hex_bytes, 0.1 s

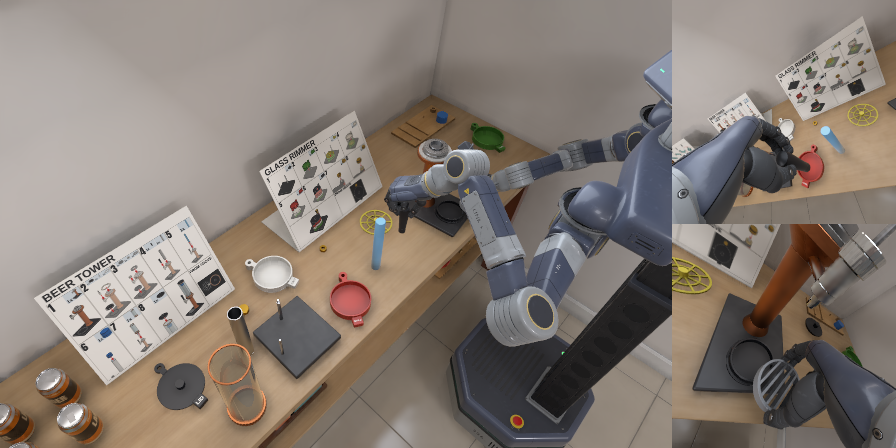R 458 1113 1057, 0 100 0, -47 0 88, 76, tips 15 1 125, 24 92 126, 6 92 125, -11 42 56, -22 42 51. L 165 815 743, 0 100 0, 87 0 -50, 15, tips 16 -31 124, 25 -60 125, 7 -61 125, -10 -43 56, -22 -42 51. Base. Camera 1196, 0 76 65, 100 0 0

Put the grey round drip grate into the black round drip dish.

8CA7F082F7FE7FF8BE5D28008008008008008008008008008008008008008008007FC7FE802800800800FE6800800800800800800800800800800800800800800800800800800
